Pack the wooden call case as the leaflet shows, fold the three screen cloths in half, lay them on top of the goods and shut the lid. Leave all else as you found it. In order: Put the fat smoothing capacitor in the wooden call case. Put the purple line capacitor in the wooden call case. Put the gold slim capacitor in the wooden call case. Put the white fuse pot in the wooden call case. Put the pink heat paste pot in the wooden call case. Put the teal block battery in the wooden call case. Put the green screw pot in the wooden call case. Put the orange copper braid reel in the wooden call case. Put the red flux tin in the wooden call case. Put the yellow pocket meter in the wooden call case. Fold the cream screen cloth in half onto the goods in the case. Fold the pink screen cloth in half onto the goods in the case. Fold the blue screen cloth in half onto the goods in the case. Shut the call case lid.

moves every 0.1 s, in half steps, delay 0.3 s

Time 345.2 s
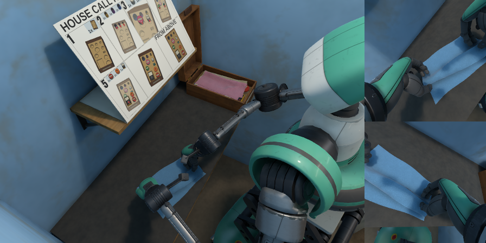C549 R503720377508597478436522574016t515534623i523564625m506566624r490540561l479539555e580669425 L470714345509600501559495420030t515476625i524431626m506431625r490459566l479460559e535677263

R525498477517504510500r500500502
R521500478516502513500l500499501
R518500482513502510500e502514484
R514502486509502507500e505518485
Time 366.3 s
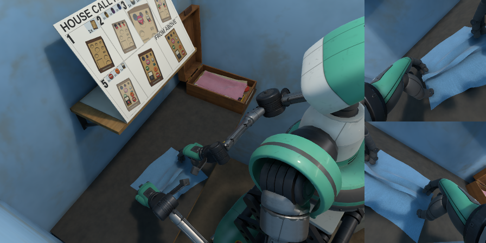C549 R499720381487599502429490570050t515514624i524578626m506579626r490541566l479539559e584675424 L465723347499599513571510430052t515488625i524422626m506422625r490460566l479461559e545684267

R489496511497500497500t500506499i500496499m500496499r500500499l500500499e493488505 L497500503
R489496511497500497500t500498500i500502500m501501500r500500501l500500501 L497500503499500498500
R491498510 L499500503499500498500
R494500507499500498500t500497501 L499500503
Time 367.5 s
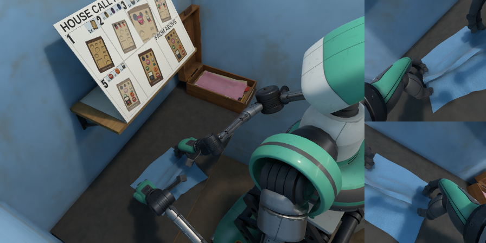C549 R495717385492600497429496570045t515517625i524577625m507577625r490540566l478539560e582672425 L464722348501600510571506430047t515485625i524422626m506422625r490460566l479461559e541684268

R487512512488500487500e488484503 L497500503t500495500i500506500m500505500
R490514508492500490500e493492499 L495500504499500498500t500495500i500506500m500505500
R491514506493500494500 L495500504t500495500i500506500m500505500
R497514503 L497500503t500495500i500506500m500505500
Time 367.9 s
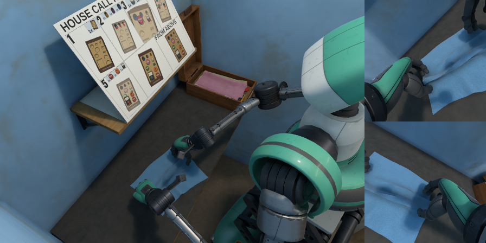C549 R492719387500599488429509570048t515515624i524578625m507579625r490540566l478539560e579667427 L464723349501600510571506430034t515479625i524430626m506429625r490460566l479461559e540684269

R501512502 L499500503t500495500i500506500m500505500
R501508502 L497498503t500495500i500506500m500506500
L495498504t500495500i500506500m500506500
R498502501 Lt500494500i500506500m500506500
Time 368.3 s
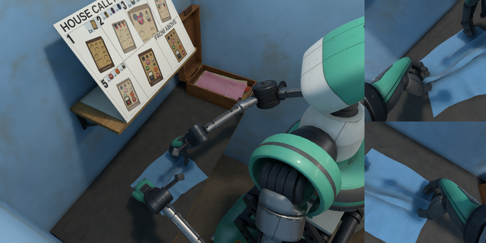C549 R491722388506598483430516569048t515515624i524578625m507579625r490540566l478539560e578666426 L463723349502600509571505430022t515473625i524437626m506435626r490460566l479461559e539684269

R497502503 L497500503t500494500i499506500m500506500
R494502507m499501501 L497500503t500494500i499507500m500506500
R493500509 Lt500494500i500507499m500506500
R489500511m499503502 L498500501t500493499m500506499
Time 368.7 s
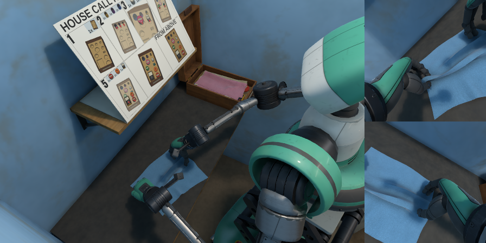C549 R491723388505598483430516569048t515515624i524578625m507578625r490540566l478539560e578667426 L462723350502600509571505430010t515468625i524444626m506442626r490460566l479461559e538685270

R487500512m500504501 Lt501494499i499504499m500502499
R487500512m500505501 Lt502486496i497506498m500504498r500499499l500500499
R489502511m500506501 Lt502480493i496510496m499507496r500500497l500500497
R489502511m500506501 Lt503476491i496512495m499509495
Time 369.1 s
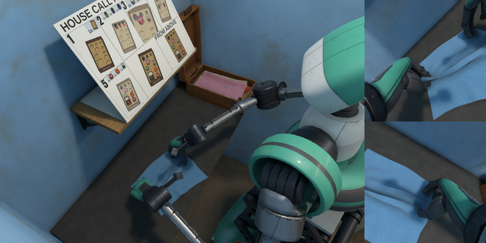C549 R490723389505598483430516569047t515515624i524578625m506576625r490540566l478539560e578666426 L462723350502600509571505430002t514465626i525449626m506448626r490460566l479461559e537685270

R491502510 Lr500500497l501500497
R492502507m501507502e496490502 Lr500500497
R496502506e495488504 Ll500499498
Rm501508502 Lr500500497l500500498
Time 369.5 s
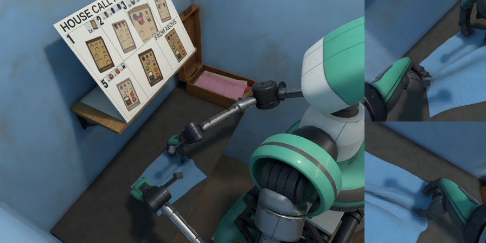C549 R487723392505598483430516569047t515515624i524578625m506576625r490540566l478539560e577666425 L461723350502600509571505430000t513463625i524451625m506450625r490460564l479461557e537685270

Ll500500498
Rm500508501 Lr500499497l500499498
Ll500499498
R501502502m500509501 Lr499499498
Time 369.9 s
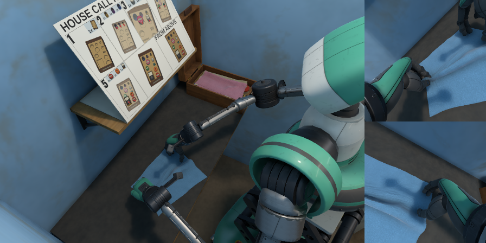C549 R486722393505598483430516569047t515515624i524578625m506577625r490540566l478539560e576664425 L462723350502600509571505430000t514462625i524451625m507450625r491460560l479460554e537685270

R501496502 Lr499499499l500499499
R501492502 Ll500499499
R502488499501500502500m500505501 Lr500498499
R506486493503500503500m500498500
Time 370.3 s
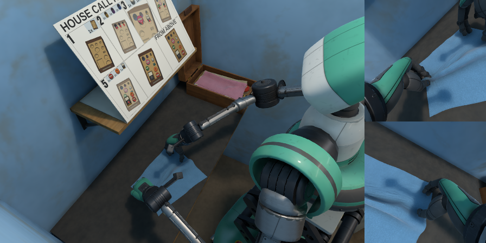C549 R486722393505598483430516569048t515515624i524578625m506578625r490540566l478539560e576664425 L462723350502600509571505430000t514462625i524451625m507450625r490459557l479459552e537685270

R513486488507500506500m500494499
R518490482509500507500m500494499
R523494478511502511500
R524500475511502511500
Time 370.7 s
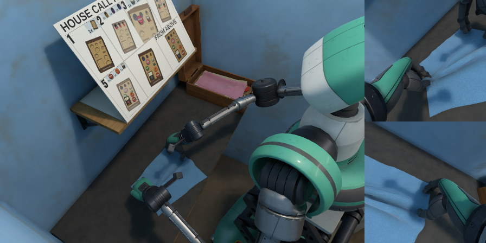C549 R487720392504599485430513570051t515515624i524578625m506584626r490540566l478539560e577663426 L461723351502600509571505430000t514462625i524451625m507450625r490457556l478458551e537685270

R523504478511502511500
R520508481510502509500
R514512488507500506500
R510514492503500503500
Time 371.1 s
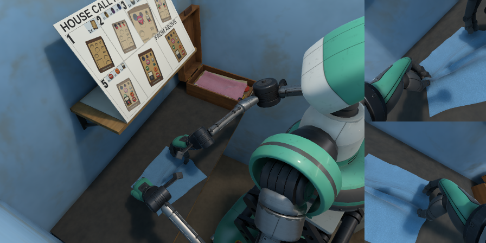C549 R491719388496600492430503571049t515515624i524578625m506579625r490540566l478539560e578665428 L461723351502600509571505430000t514462625i524451625m507450625r490457556l478458551e537685270

R505516496e508516493
R501514497e509520490
R500510500
hold
